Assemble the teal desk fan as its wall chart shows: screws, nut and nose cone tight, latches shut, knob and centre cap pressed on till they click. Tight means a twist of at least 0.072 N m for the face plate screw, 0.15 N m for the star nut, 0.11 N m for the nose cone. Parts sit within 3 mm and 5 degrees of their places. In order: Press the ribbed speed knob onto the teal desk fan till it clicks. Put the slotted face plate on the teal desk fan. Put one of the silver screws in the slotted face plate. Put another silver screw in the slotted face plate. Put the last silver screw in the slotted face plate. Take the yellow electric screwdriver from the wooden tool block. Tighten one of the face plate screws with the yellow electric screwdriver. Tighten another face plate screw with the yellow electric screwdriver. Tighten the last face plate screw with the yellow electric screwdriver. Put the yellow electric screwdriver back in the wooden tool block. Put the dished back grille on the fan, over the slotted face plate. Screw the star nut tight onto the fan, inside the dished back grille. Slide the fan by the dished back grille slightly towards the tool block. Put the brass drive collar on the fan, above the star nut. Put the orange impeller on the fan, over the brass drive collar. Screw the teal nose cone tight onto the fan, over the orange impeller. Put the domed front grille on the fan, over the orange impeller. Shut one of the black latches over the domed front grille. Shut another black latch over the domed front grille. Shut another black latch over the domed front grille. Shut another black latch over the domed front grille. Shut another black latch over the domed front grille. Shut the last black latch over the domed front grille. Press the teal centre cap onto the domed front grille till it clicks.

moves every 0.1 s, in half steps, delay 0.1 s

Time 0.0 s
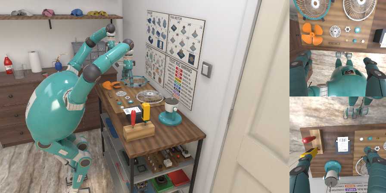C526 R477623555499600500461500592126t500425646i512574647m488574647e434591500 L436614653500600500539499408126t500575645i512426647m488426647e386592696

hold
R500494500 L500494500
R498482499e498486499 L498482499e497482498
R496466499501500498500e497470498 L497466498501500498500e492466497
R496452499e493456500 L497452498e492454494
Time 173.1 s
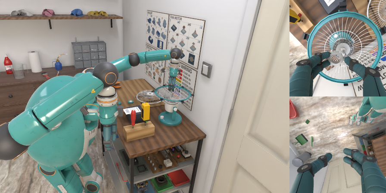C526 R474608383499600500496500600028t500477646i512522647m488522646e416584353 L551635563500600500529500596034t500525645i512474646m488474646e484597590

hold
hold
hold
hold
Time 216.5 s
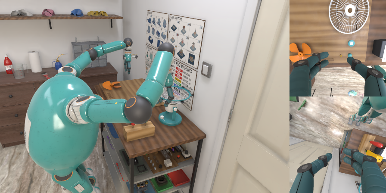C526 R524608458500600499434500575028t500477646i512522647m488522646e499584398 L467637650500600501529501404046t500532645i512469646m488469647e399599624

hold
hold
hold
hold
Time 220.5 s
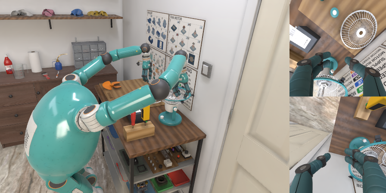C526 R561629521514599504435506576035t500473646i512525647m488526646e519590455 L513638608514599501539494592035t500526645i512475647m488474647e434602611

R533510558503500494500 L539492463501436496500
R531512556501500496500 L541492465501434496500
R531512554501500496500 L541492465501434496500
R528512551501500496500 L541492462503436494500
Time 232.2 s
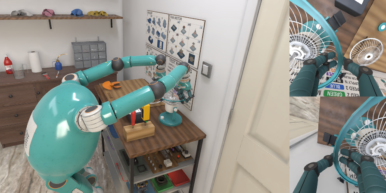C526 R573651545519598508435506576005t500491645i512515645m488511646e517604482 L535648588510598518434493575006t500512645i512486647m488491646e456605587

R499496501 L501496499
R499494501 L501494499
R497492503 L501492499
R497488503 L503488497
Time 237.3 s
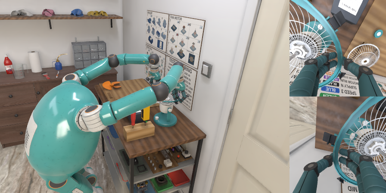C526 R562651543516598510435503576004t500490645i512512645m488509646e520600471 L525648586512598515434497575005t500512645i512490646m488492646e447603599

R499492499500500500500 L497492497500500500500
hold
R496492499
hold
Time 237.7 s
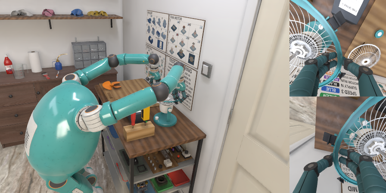C526 R563651543515598510435502576004t500490645i512512645m488509646e520601470 L525648586513598514434498575004t500512645i512490646m488492646e447603599

Li500515494
hold
R497498500t500523487i500488496m500483492 L499498499t500475485i500513495m500514494
Rt500510495i500495498m500493497 Lt500489495i500506498m500506498
Rt500499500i500501500m500501500 Lt500501500i500499500m500499500
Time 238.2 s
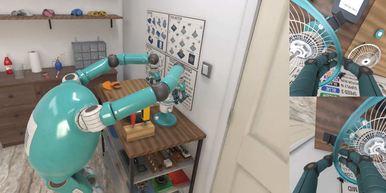C526 R563651543515598511435502576004t500489645i512512645m488510646e520601470 L525648586513598514434498575005t500512645i512490646m488492646e447603599

Rt500498500i500502500m500502500 Lt500502500i500498500m500498500
Rt500498500i500504500m500503500 Lt500503500i500496500m500497500
Rt500498499i500505500m500504500 Lt500503499i500496500m500496500
Rt500490499i500512501m500512500 Lt500510499i500490500m500488500
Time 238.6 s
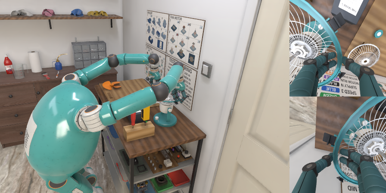C526 R562650543516598510435503576012t500485646i512515645m488513646e520601471 L525647586512598515434497575012t500516646i512486646m488489646e447603599

R500500500t500485499i500512501m500513500 Lt500512500i500488501m500486501
Ri500508501 Lt500509501
Rt500494500m500506500 Lt500504500
Rt500500501i500501501 Lm500497500
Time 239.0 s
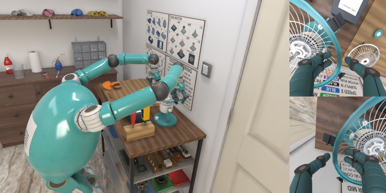C526 R562650543516598510435503576037t500471645i512525646m488525646e520601471 L525648586512598515434497575034t500527646i512475647m488476647e447603599

Rt500502500
Li500499500
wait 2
R500496500 L497496500
R501492499 L496492501
R499478499 L497478500
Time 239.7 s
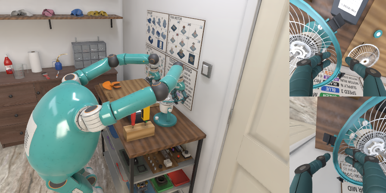C526 R562650543516598510435503576036t500473645i512526647m488526646e520600471 L524647586512598515434497575036t500527645i512474647m488474647e447602599

R499468499 L499468499
R499460499 L499460499
R500462500 L500462500
R500474500 L500474500
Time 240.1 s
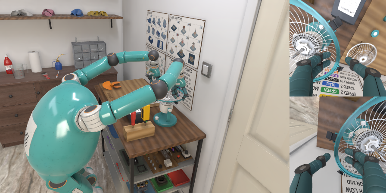C526 R562642543516598510435503576036t500473645i512526647m488526646e519598472 L524639586512598515434497575036t500527645i512474647m488474647e447599597

R500492500
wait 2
Lm500499500
Lt500507503i500493502m500493502
Lt500518505i500478504m500478504
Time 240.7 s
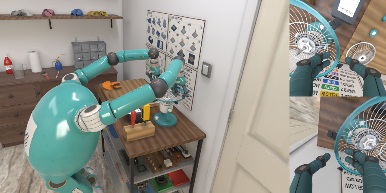C526 R562641543516598510435503576036t500473645i512526647m488526646e518597472 L524638586512598515434497575038t500528646i512473647m488473647e447598597

Lt500537503i500464502m500462502
Lt500540498i500464499m500461498
Li500473496
Lt500515496i500484496m500485496
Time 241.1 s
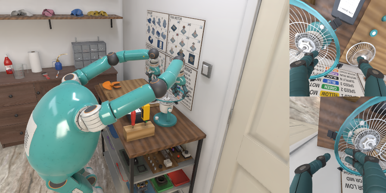C526 R562641543516598510435503576036t500473645i512526647m488526646e518597472 L524638586512598515434497575119t500569648i512434649m488432648e447598597

Lt500506498m500494498
Li500496499
R499496496 L499496501t500497500i500504500m500504500
R491482480 L486480509500502500500t500488500i500512500m500512500
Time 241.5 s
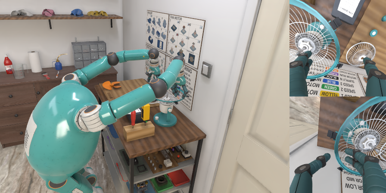C526 R562641543516598509435503576036t500473645i512526647m488526646e518597472 L524638586512598515434497575126t500574646i512427647m488428647e447598597

R481466459 L470466518500504500500i500512500m500512500
R469464429497500503500e504470425 L445480536499514501500t500490499i500511499m500511499
R460472410497500506500 L422504550496524504500t500493499i500511499m500511499
R457480401496500507500 L412524560494530506500t500494500i500511500m500512500
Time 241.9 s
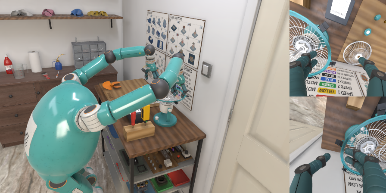C526 R556634529515599509435503576036t500473645i512526647m488526646e519592457 L513635593513598513442497581100t500560646i512443646m488443646e437597607

R456482400496500507500 L412528560494532506500t500494500i500512500m500513500
R456482397496500507500 L412532557496530507500t500494500i500513496m500513496
R454480395496500507500e483492404 L412532557497530506500t500492500i500512492m500512491
R454480395496500507500e477494407 L415538557497530506500t500492500i500513485m500514485
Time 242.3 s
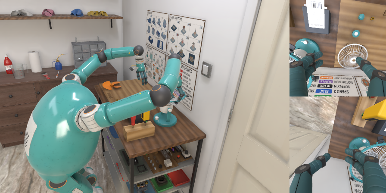C526 R546630507511599506435502576036t500473645i512526647m488526646e518591435 L494641605512599508462497593076t500553646i512459643m488460643e417602621

R456480397496500507500e474500412 L417544555496530507500t500491498i500512488m500511488
R456482397494500509500e470504414 L420552553496532507500t500491494i500511492m500511493
R457484395494500509500 L424558551497532506500t500490490i500510497m500509497
R456480397496500507500 L425560550499530507500t500489487i500506499m500505499
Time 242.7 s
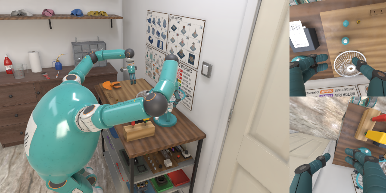C526 R537626485506600504435501576036t500473645i512526647m488526646e511591416 L477652617509600503485498599051t500541640i512473631m488473631e399607627

R456482400496500507500 L425564550499530507500t500488489i500504500m500504500
R460482407496500507500 L427564548499530507500t500490493
R464484417496500507500 L427564548499530507500t500493497
R470488431 L429568545500532506500t500494500
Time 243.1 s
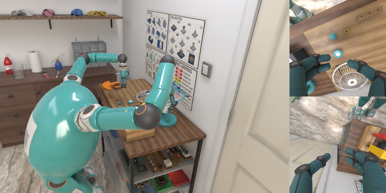C526 R528623465502600502435500576036t500473645i512526647m488526646e503596401 L461666627505600501507499600034t500528629i512477631m488477631e384611629

R476492445496500504500 L434572544500530506500t500502502i500502499m500502499
R486496469 L449574534500528506500t500498500i500500499m500500499
L465572524500524506500i500499500
L482566513500516503500t500497499i500499500m500499500
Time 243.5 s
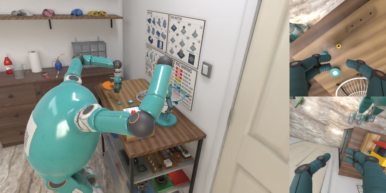C526 R524621458500600500435500576036t500473645i512526647m488526646e500598396 L450682635501600500528500596031t500526630i512477630m488478630e375613629

L492556506501510501500e504506501
L499532501
hold
hold
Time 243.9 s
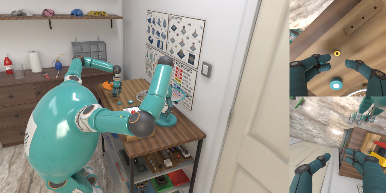C526 R525622458500600500435500576036t500473645i512526647m488526646e500598396 L449689635500600500532499595030t500524629i512477630m488477630e376614629

hold
L496526501
L493550501499500501500
L494556500
L499544499
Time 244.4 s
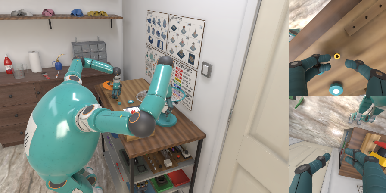C526 R525622458500600500435500576036t500473645i512526647m488526646e500598396 L448696636500600500532500595030t500524629i512477630m488477630e377617630

L500526500
hold
hold
hold
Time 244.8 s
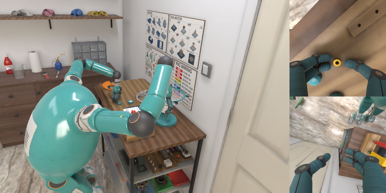C526 R525622458500600500435500576036t500473645i512526647m488526646e500598396 L448701636500600500532500595030t500524629i512477630m488477630e378618630

hold
L500502500
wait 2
Lt500496500i500504500m500504500
hold
Lt500496500i500505500m500504500
Lt500497500i500505500m500504500
Lm500504500
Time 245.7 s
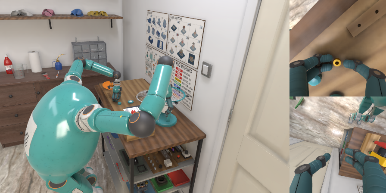C526 R525622458500600500435500576036t500473645i512526647m488526646e500598396 L448701636500600500532500595021t500520629i512482630m488481630e378618630

Lt500497500i500504500m500504500
Lt500497500i500504500m500504500
Lt500497501i500504501m500504501
Lt500497501i500504501m500504501
Lt500496500i500505500m500504500
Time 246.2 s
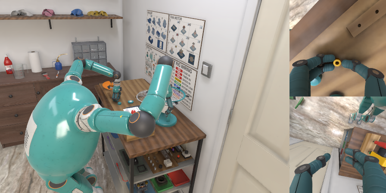C526 R525622458500600500435500576036t500473645i512526647m488526646e500598396 L448701636500600500532500595013t500517629i512487631m488487630e378618630

Lt500501500i500505500m500505500
Lt500500499i500501499m500501499
Lt500498498i500501498m500501498
Lt500495498i500501499m500501499
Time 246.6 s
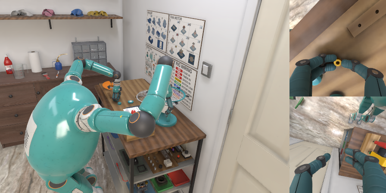C526 R525622458500600500435500576036t500473645i512526647m488526646e500598396 L448701635500600500532500595010t500517629i512489631m488489630e378618630

Li500502499
Li500503499m500503499
hold
hold
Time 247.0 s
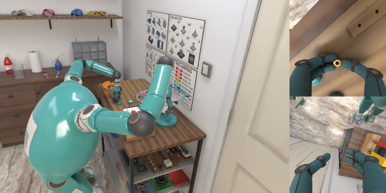C526 R525622458500600500435500576036t500473645i512526647m488526646e500598396 L448701636500600500532500595009t500515629i512489630m488488630e378618630

L500472500
L500440500
L501414501m500503499
L501408499t500498499i500502499
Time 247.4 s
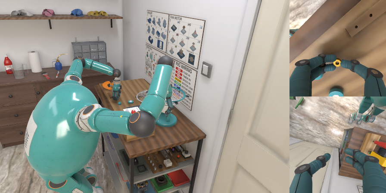C526 R525622458500600500435500576036t500473645i512526647m488526646e500598396 L448692636500600500532500595009t500515629i512489630m488488630e375615629

L503410500t500498500
L501426499
L500458500t500497499i500503499
Lt500498499i500502499
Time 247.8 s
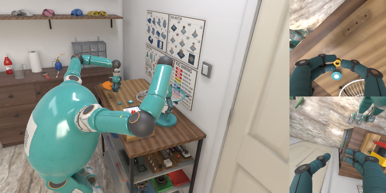C526 R525622458500600500435500576036t500473645i512526647m488526646e500598396 L448675635500600500532500595009t500515629i512489630m488489630e374611628

hold
hold
B500500496
B499499485
